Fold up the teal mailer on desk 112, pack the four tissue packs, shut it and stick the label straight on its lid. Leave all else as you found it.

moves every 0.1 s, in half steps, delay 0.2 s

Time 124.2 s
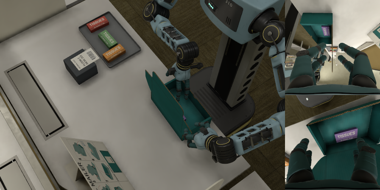C561 R530854465487599490528494404112t518434631i519566631m481566631r481433631e507823537 L543834399464570561415502448030t519523631i519477631m481476631r481523631e628799405

R421488600499536498500e420432606
R407504595499534498500e430426620
R398514591496534498500e455438627
R396518587496534498500e477454628
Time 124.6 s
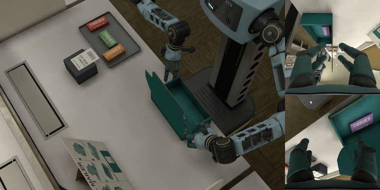C561 R520848483485598490506491401112t518434631i519566631m481566631r481433631e492814553 L543834398464570561415502448030t519523631i519477631m481476631r481523631e628799405

R396520587496532498500
R395520586496532500500
R395520586496532500500
R395518586496532500500
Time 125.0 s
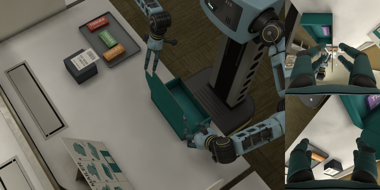C561 R502851498485598491486488402112t518434631i519566631m481566631r481433631e486805576 L543834398464570561415502448030t519523631i519477631m481476631r481523631e628799405

R395518586496532500500
R396520587496532500500
R397520586496532500500
R396518585496532500500
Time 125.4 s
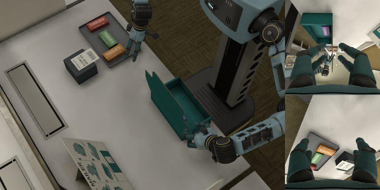C561 R483854513483598491467486407112t518434631i519566631m481566631r481433631e490798595 L543834399464570561415502448030t519523631i519477631m481476631r481523631e628799405

R396518585496532500500
R396518585496534500500
R396520585496534500500
R396520585496532500500
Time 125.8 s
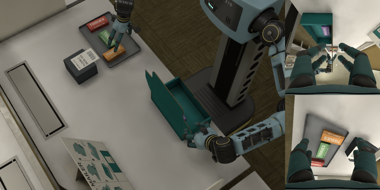C561 R465858527482598491450483415112t518434631i519566631m481566631r481433631e494792605 L543834399464571561415502448030t519523631i519477631m481476631r481523631e628799405

R396518585496532500500
R396518585496532500500
R398518584496532500500
R401522582497530502500
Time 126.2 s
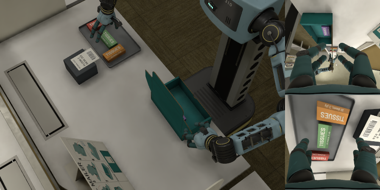C561 R446862542482598492434482427112t518434631i519566631m481566631r481433631e497789609 L543834399464571561415502448030t519523631i519477631m481476631r481523631e628799405

R415538569497526502500
R432552555497522502500
R462544533
hold
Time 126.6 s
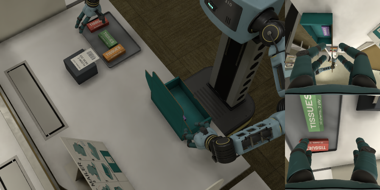C561 R430865555481598493423480440112t518434631i519566631m481566631r481433631e496791608 L543834399464571561415502448030t519523631i519477631m481476631r481523631e628799405

R499506503501502502500
hold
hold
R500508500
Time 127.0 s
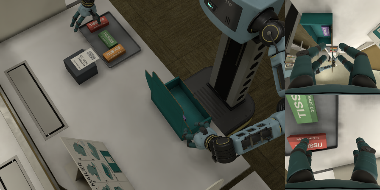C561 R423871561480598493418479446112t518434631i519566631m481566631r481433631e495793605 L543834399464571561415502448030t519523631i519477631m481476631r481523631e628799405

R498516504
R496522505
R496522505
R501516497
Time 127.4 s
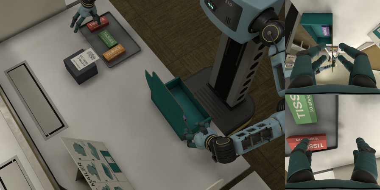C561 R423873561480598493418479446112t518434631i519566631m481566631r481433631e495794605 L543834399464571561415502448030t519523631i519477631m481476631r481523631e628799405

R507508489
R511502482t501500500
R511498480t501501500
R508484486
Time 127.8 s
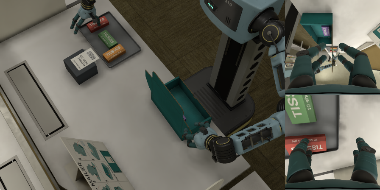C561 R422875561480598494418480446112t518433631i519566631m481566631r481433631e494796604 L543834399464571561415502448030t519523631i519477631m481476631r481523631e628799405

R509472495502502499500
R528478516510502494500
R551496533520502486500
R567514545526502481500
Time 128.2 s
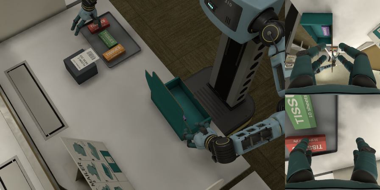C561 R424874558480598494418480447112t519434631i519566631m481566631r481433631e494795604 L543834399464571561415502448030t519523631i519477631m481476631r481523631e628799405

R568520546528504480500
R549514534520504486500
R527508519511502491500
R510502506
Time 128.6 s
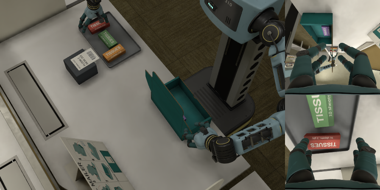C561 R434874565489599507416494446112t519434631i519566631m481566631r481433631e496793606 L543834399464571561415502448030t519523631i519477631m481476631r481523631e628799405

hold
hold
R504504502
R507512505
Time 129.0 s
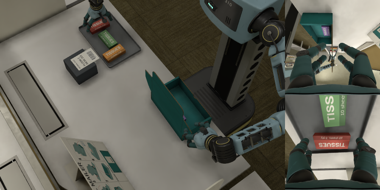C561 R437876567493599512415500447112t519434631i519566631m481566631r481433631e496793607 L543834399464571561415502448030t519523631i519477631m481476631r481523631e628799405

R507520505
R506526503
R503530501
R503530501
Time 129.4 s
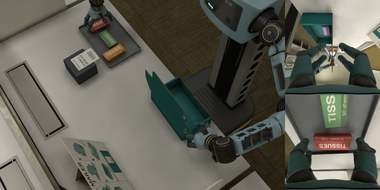C561 R438877567493599512415500447112t519434631i519566631m481566631r481433631e496794607 L543834399464571561415502448030t519523631i519477631m481476631r481523631e628799405

R503520501
hold
hold
hold
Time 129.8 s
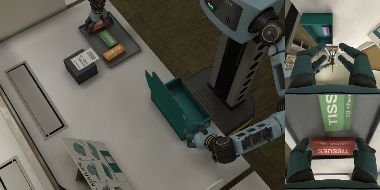C561 R438882567493599512415501447112t519434631i519566631m481566631r481433631e496796605 L543834399464571561415502448030t519523631i519477631m481476631r481523631e628799405

R500500500t500505500i500495500m500495500r500505500
hold
R500502500t500505500
Rt500505500i500496499m500497499r500503499
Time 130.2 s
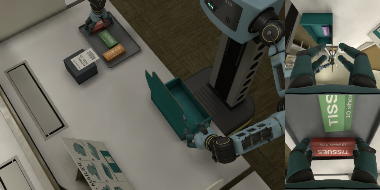C561 R438883567493599512415500447110t519437631i519563632m481564632r481436632e496796605 L543834399464571561415502448030t519523631i519477631m481476631r481523631e628799405

Rt500499500i500501500m500496499r500504499
R503492501t500499500m500498500
R509460495500498500500m500501500r500502500
R518428483500492500500t500506501i500492502m500494502r500505502
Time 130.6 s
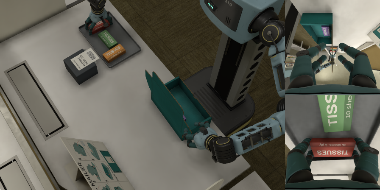C561 R438883567493599512415500447107t519439631i519562631m481560631r481440631e496796605 L543834399464571561415502448030t519523631i519477631m481476631r481523631e628799405

R543430455500480500500t500510502i500486503m500487503r500511503
R567454427500470500500t500511502i500483503m500483503r500515503
R585476408500462500500e495496496
R593484401500460500500i500492500
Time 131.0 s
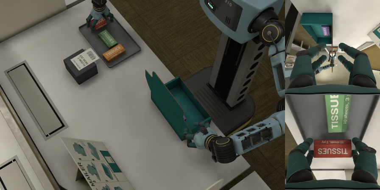C561 R441874564492599512418500443097t519444632i519557633m481559631r481441631e496792608 L543834399464571561415502448030t519523631i519477631m481476631r481523631e628799405

R592486399500458500500i500496500
R593486401499458498500t500501500
R593486401499458498500
R593486401499460498500
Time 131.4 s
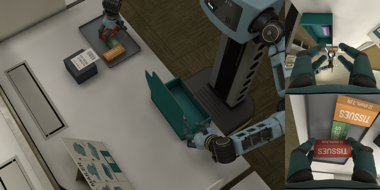C561 R455871547489599510434500425077t519451633i519544634m481558632r481442632e496793607 L543834399464571561415502448030t519523631i519477631m481476631r481523631e628799405

R592486399499460498500
R590486400499460498500
R590484400500458500500e479538427
R590484403500458500500
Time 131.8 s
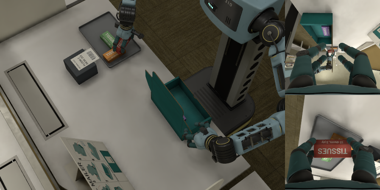C561 R473868527487599506457500410076t519451633i519544634m481558632r481442632e493799600 L543834399464571561415502448030t519523631i519477631m481476631r481523631e628799405

R591484402500458500500
R591486402499460498500
R591484402499460498500
R592484404499460498500
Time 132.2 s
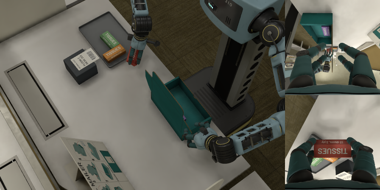C561 R489865510486599503481501402076t519451633i519544634m481558632r481442632e490806586 L543834399464571561415502448030t519523631i519477631m481476631r481523631e628799405

R593484405498462501500
R594484407498464501500
R594482407497464499500e515508385
R594482407499464498500e522504386
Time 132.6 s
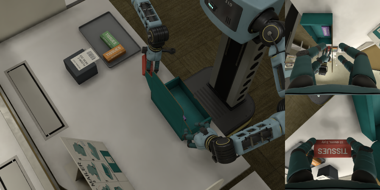C561 R505863492485599500505501400076t519451633i519544634m481558632r481442632e489812568 L543834398464571561415502448030t519523631i519477631m481476631r481523631e628799405

R593490405499462498500e531500385
R593500405499464498500
R592506404497464499500
R592510404497464499500
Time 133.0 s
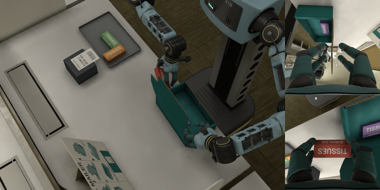C561 R519861477486599498524501403076t519451633i519544634m481558632r481442632e493813547 L543834398464571561415502448030t519523631i519477631m481476631r481523631e628799405

R591512402497464499500
R585512408497466499500
R560510436497476499500
R531506469
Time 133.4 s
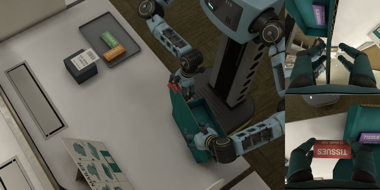C561 R537862458487599494547501412076t519451633i519544634m481557632r481441631e503813528 L543834399464571561415502448030t519523631i519477631m481476631r481523631e628799405

hold
R498502504500500500500
hold
hold
